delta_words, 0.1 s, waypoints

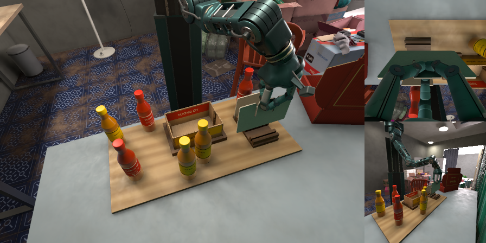R 217 404 400, 0 100 -1, -97 0 23, 0, tips 0 -7 151, 6 3 152, -9 5 153. Base. Camera 1398, -6 75 66, 100 8 0

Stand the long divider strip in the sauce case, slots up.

R left 62 up 40 near 4 tipaway 0 open 29t500521485i471484476m532481473 B499500500
